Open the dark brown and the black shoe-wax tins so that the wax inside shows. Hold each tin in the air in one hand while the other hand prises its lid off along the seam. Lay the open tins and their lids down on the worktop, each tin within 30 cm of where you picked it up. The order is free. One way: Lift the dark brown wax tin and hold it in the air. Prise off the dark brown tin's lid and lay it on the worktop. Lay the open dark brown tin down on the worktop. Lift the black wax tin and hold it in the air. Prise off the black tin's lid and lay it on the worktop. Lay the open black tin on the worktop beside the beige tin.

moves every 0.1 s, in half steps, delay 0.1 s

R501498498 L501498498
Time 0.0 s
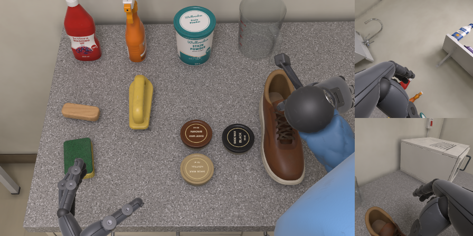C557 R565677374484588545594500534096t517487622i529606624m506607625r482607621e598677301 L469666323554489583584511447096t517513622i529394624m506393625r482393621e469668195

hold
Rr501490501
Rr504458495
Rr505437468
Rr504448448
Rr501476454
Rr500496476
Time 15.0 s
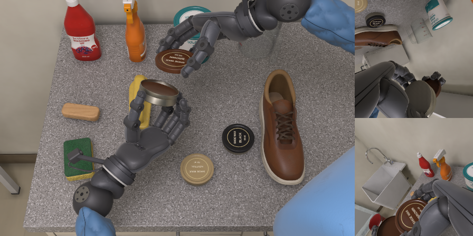C557 R500654381434550443456535582067t518505624i528593624m506585625r486543557e614648366 L490660363529421553429444456062t518494624i527414625m506415625r484420621e478669251

R538558553526510475500t501511500m500501500
R536566552526510475500t501510500m500501500
R534574551525510476500i499489500
R534580545524510478500t501509500m500501500
R532582544523510480500
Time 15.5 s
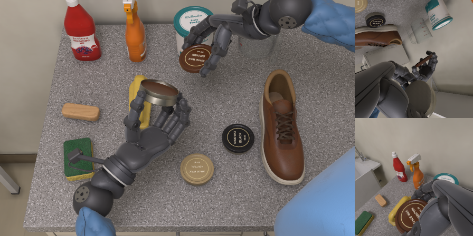C557 R511673397445575465470522593068t518505624i528593624m506586625r486543556e619646366 L490660363529421553429444456062t518494624i527414625m506415625r484420621e478669251

R530584540522510481500
R526584539520508483500t500509501
R525588536519508482500
R525590536519508482500t500508501i499489501m500499500
R525590534518508483500e476526485
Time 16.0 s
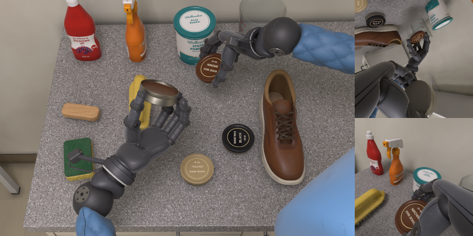C557 R519697410457589485481507598069t517504624i528592624m506587625r486543556e617651361 L490660363529421553429444456062t518494624i527414625m506415625r484420621e478669251

R522588531516508485500e472526484
R520588527517506488500
R512578517512504491500 Lt504455490
R506558505
R500532500
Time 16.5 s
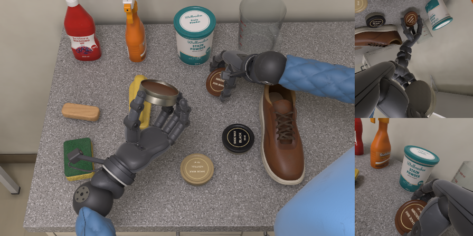C557 R525723419469595500486496599069t517503624i528591624m506586625r486543556e610659356 L490660363529421553429444456062t517494624i527414625m506415625r484420621e478669251

R500512497
hold
hold
hold
Rt501505500i500496500
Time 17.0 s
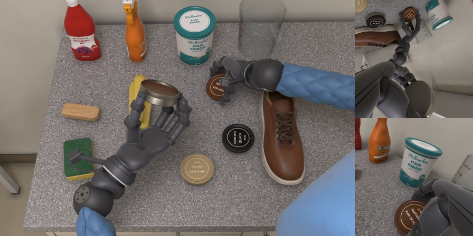C557 R526727420469595500487495599069t517503624i528591625m506587625r486543557e608660355 L490660363529421553429444456062t517494624i527414625m506415625r484420621e478668251

R499496494t501500500i500501500
Rt500499500m500501500
Rt500498500i500501500m500502500
R500494497t500498500i500502500m500503500
R500488497t500498500i500503500m500504500
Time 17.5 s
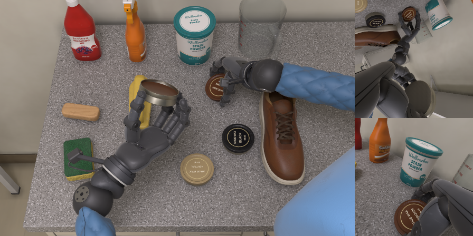C557 R525727419469595500487496599073t517500624i528593624m506588625r486543556e608660355 L490660363529421553429445456062t517494624i527414625m506415625r484420621e478668251

R498466496t500492500i501508500m500512500r500499504
R496442492499498502500m500512500r500498506
R488420479492496507500r500498507
R479410462486492512500t500499500r500499505e529468524
R470408450481490516500r500500504e526468525
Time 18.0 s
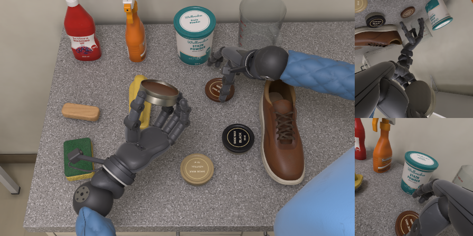C557 R523713416466594496485499599092t517492623i529601624m506601625r487540563e612657357 L490660363529421553429444456062t517494624i527414625m506415625r484420621e478668251

R466412445480490517500e519472522
R465414444478490519500r500500502
R466412445478488519500
R466414445478488519500
R465414444478488519500
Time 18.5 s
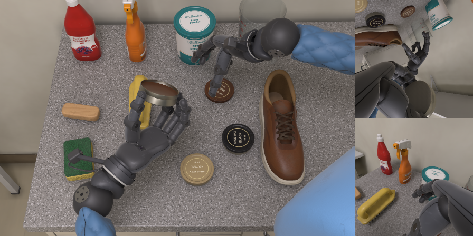C557 R514690401452584475474514596092t517492623i529601624m506601625r487540567e617650362 L490660363529421553429445456062t517494624i527414625m506415625r484420621e478668251

R465414444478488519500
R466414445478490519500
R466416445478490519500
R465416444478488519500
R463416442478488519500
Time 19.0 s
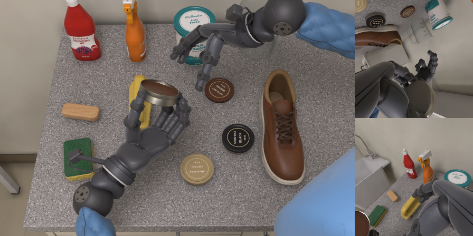C557 R504667386443567454461527588092t517492623i529601624m506601625r487540567e616648365 L490660363529421553429445456062t517494624i527414625m506415625r484420621e478668251

R462422441480488517500
R461448436482490517500
R462478431485492514500
R469510444
R480526463
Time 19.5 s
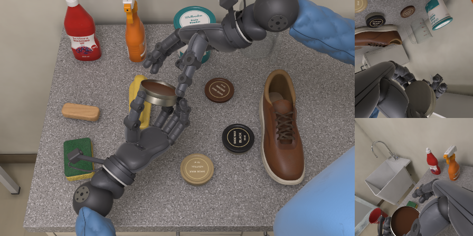C557 R494653369439550438449535579092t517492623i529601624m506601625r487540567e608651366 L490660363529421553429445456062t517494624i527414625m506415625r484420621e478668251

R492520481499500502500
hold
hold
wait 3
Rt500506500i499493500m500495499
Rt500511500i499487500m500490499
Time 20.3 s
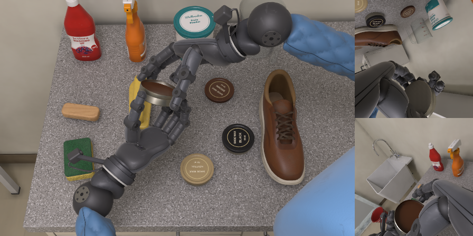C557 R492657366439549438449535578092t517492623i529601624m506601625r487540567e606654363 L490660363529421553429444456062t517494624i527414625m506415625r484420621e478668251

Rt500512500i499487500m500489500
Rt500510499i499488500m500487500
Rt500511500i499494500m500488500 Lt506455490m500517497
Rt500505500i500497500m500499500
Rt501515500i499493500m500497499r500500498
